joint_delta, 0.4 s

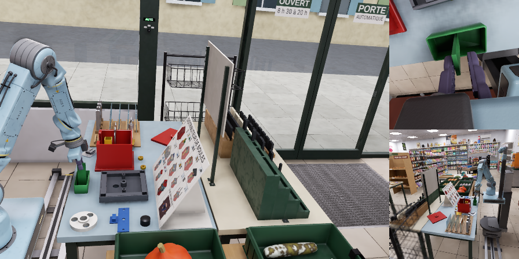R joints -43 27 21 127 -54 33 92, 300 337 902, 21 0 -98, 1 -100 1, 18. Torso joints 503. Base. Camera 467 -873 1625, 20 89 -42, 98 -18 9

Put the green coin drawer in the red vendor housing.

R504499504500506498496482 B500500500
